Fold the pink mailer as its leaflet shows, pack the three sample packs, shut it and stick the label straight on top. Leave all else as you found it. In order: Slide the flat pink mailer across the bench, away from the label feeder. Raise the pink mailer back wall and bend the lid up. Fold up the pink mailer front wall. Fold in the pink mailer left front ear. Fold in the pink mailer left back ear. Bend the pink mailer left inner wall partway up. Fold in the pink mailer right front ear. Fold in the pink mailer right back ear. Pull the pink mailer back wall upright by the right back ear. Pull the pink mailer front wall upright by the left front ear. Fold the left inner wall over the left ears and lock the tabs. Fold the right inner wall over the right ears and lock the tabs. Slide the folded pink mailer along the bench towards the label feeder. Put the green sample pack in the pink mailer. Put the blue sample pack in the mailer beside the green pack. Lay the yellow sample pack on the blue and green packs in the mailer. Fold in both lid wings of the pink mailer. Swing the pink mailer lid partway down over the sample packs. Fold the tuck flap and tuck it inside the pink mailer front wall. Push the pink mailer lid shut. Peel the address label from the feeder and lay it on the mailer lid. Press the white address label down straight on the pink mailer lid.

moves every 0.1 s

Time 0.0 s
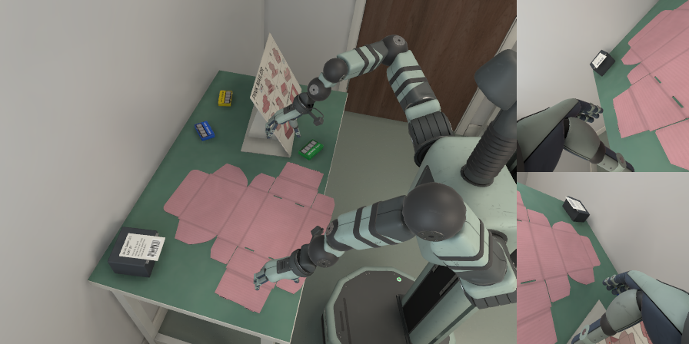C549 R521713476500600500400500501081t513490603i518589604m503590605r489590602e602656510 L512727357500600500600500498080t513510603i518411604m503411605r489410602e570620336

R501499499 L501499499
R501496499 L501497499
R501489499e499490499 L501489499e500491500
R501480499e499481499 L501481499e499483500
R501475499e499476499 L501476499e499478500
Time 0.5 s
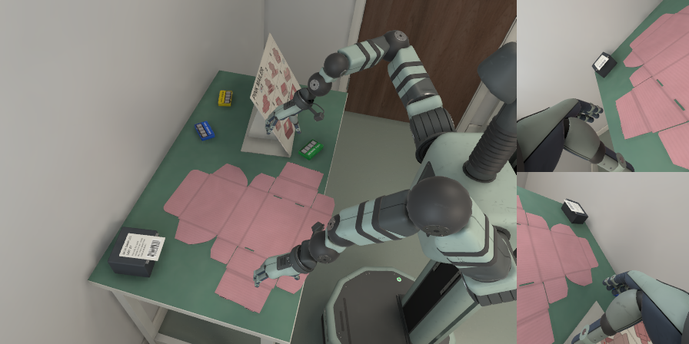C549 R521707476500600500400500501081t513490603i518589604m503590605r489590602e603652510 L512722357500600500600500498080t513510603i518411604m503411605r489410602e570616336

R502477499e499477500 L501478499e499479500
R501482499e499480500 L501482499e496482501
R501490499e498488500 L501491499e496490501
hold
hold
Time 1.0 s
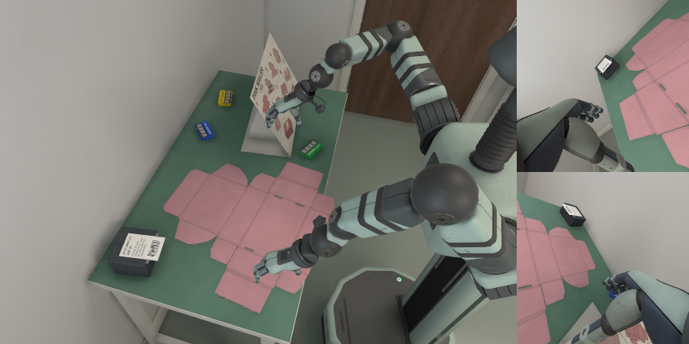C549 R521701476500600500400500501081t513490603i518589604m503590605r489590602e602644510 L512716357501600500600499498080t513510603i518411604m503411605r489410602e569608336

hold
hold
hold
B500503492
B501509477
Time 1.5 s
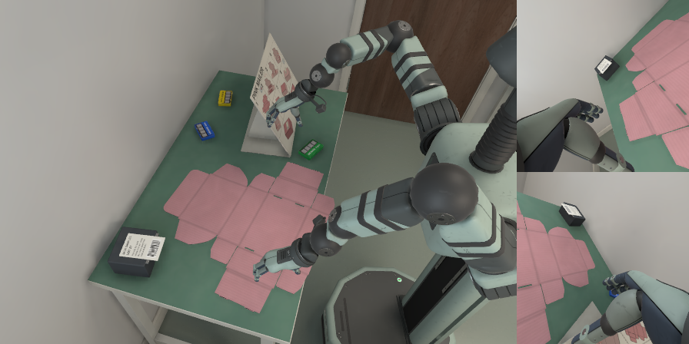C549 R522701477500600500400500502081t513490603i518589604m503590605r489590602e603644510 L512716358501600500600499497080t513510603i518411604m503411605r489410602e569608336

B502516458
B503522444
B503525438
B503524439
B502520448
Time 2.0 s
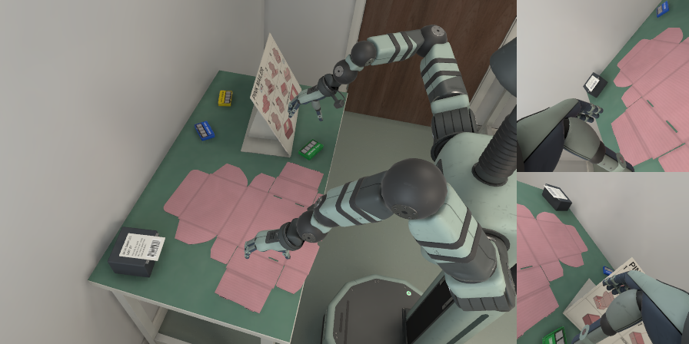C549 R540701486500600500403500522081t513490603i518589604m503590605r489590602e625644503 L506716372501600500597500477080t513510603i518411604m503411605r489410602e559608339

B501514463
B501507481
hold
hold
hold
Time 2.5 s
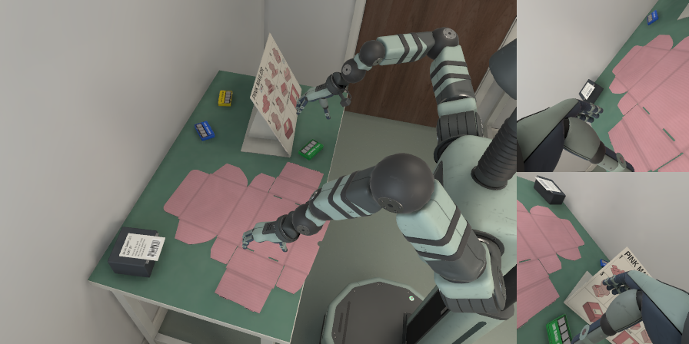C549 R545701489500600500404500527081t513490603i518589604m503590605r489590602e633644500 L505716376501600500596499472080t513510603i518411604m503411605r489410602e555608341

hold
hold
R490510492499502498500t500502501i500498501m500497500r500497500 L488508496500502499500
R478523487498504495500t500506501i500494501m500494500r500494500 L474518495499505497500
R467535482498505493500t500509501i500491501m500491500r500491500 L464527493499506496500
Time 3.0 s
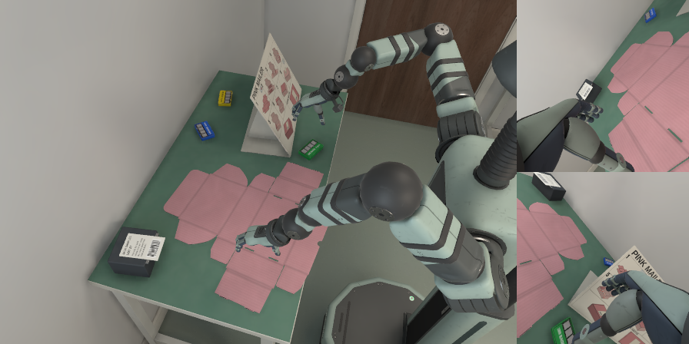C549 R540707486505600498405505531079t513493604i518585605m503586605r490586602e625640498 L499721375503600499595497468080t513510603i518411604m503411605r489410602e551612339

R463540479498506492500t500511500i500490500m500489500r500490500 L462531492499506496500
R468542480498505493500t500511500i500490500m500489500r500489500 L466533493499506496500
R475542483498504495500t500511500i500489500m500489500r500489500 L472533494499506497500
R480542487498504496500t500511500i500489500m500489500r500489500 L480529496499504498500
R482542488498504496500t500512500i500489500m500489500r500489500 L486523497499503499500
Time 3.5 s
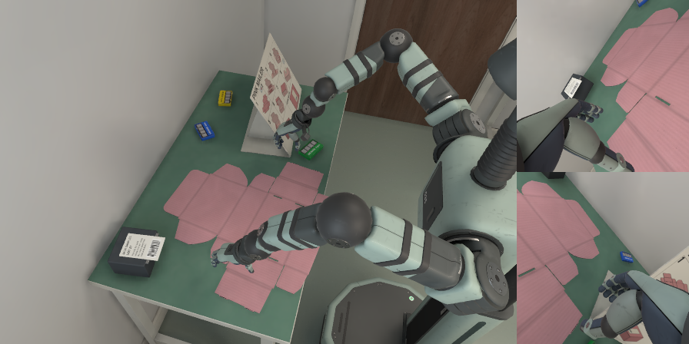C549 R524730477516598493409518539046t513510604i518568605m503569605r490569602e596639489 L483738372509599496591490459080t513510603i518411604m503411605r489410602e537629338

R485536490499503497500t500511500i500489500m500488500r500489500e468522488 L492513498
R489528492499502498500t500503500i500498500m500499500r500494500
R495515496t501513498i500493499m500497499r500495500 L501499499
Rt500499500i500497500m500498500r500498500
Rt500502500i500497500m500495500r500498500
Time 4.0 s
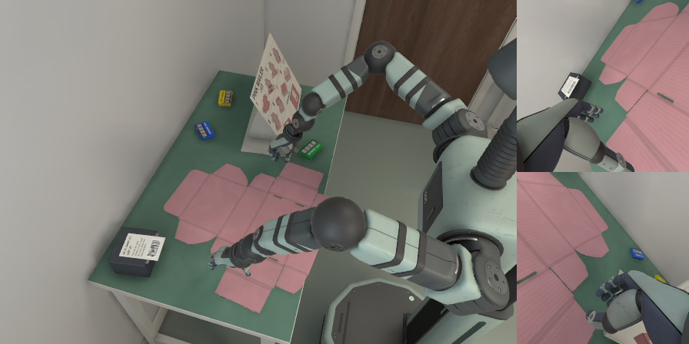C549 R520740475519598491411521541027t513521604i518558605m503561605r490560602e586646485 L482740372509599495590490458080t513510603i518411604m503411605r489410602e535632339

Rt500507499i500495499m500497500
Rt500500501i500501500m500499500
Rt500499500i500501500
hold
R501498499
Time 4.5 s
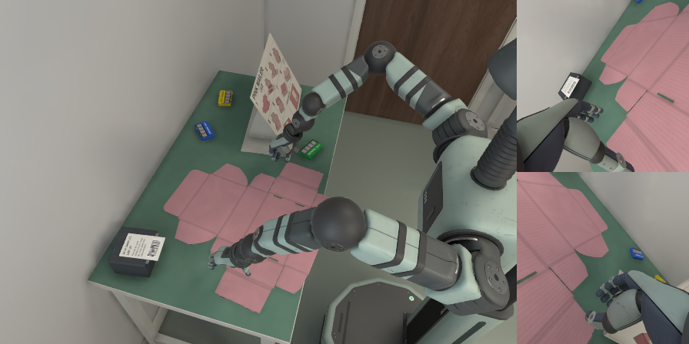C549 R520740475519598491411521541026t513520604i518558605m503559605r490559602e587646485 L482740372509599495590490458080t513510603i518411604m503411605r489410602e535633339

hold
hold
hold
Le496505492
Le493508480
Le491513473
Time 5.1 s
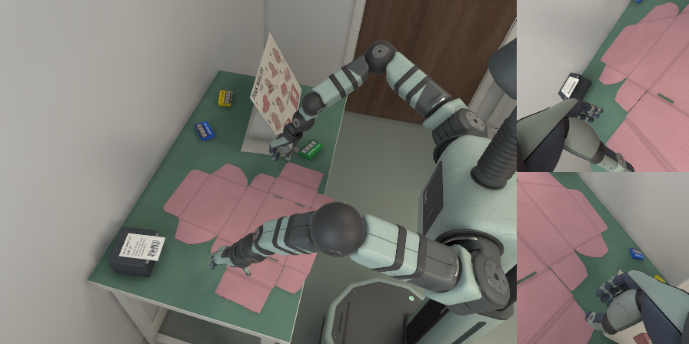C549 R520740475519598491411521541026t513520604i518558605m503559605r490559602e587646485 L482740372509599495590490458080t513510603i518411604m503411605r489410602e534634335

Le491516472
Le492518473
Le493520474
Le494522476
Le495523478
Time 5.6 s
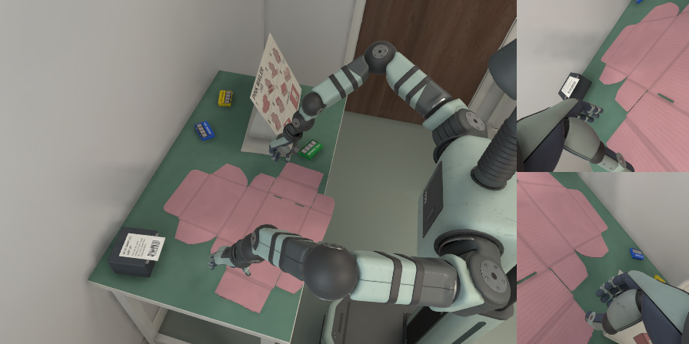C549 R520740475519598491411521541026t513520604i518558605m503559605r490559602e587646485 L482740372509599496590490458080t513510603i518411604m503411605r489410602e530642320

Le496523481
L501499500501500500500e496526483
Le497527484
Le498526487
Le499527489
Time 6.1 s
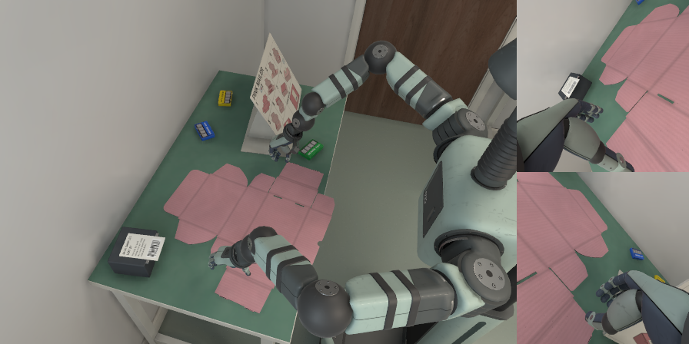C549 R520740474519598491411521541026t513520604i518558605m503559605r490559602e587646485 L482740372509599496590490458080t513510603i518411604m503411605r489410602e529655310

Le499529491
Le499522495
L501499499500500500500
hold
L501499500
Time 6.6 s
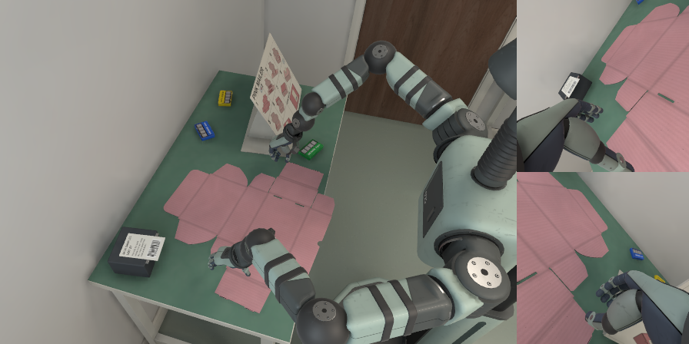C549 R520740474519598491411521541026t513520604i518558605m503559605r490559602e587646485 L482740372509599496590490458080t513510603i518411604m503411605r489410602e529663307

hold
hold
Re500507502
Re503516507
Re504522509
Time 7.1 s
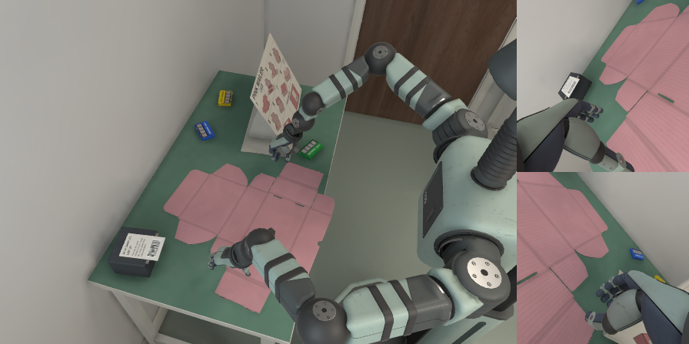C549 R520740474519598491411521540026t513520604i518558605m503559605r490559602e588649487 L482740372509599496590490458080t513510603i518411604m503411605r489410602e529663307

Re504521508
R502500500e502521506
Re502520505
Re502519504
Re501519503
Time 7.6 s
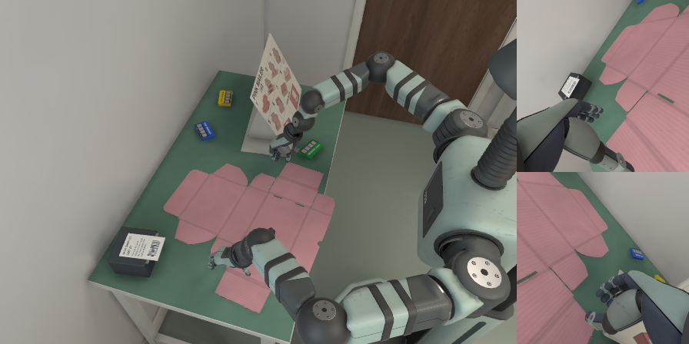C549 R520740475519598491411520541026t513520604i518558605m503559605r490559602e591659491 L482740372509599496590490458080t513510603i518411604m503411605r489410602e529663307

Re500516502
hold
hold
R501499499500500500500
hold
hold
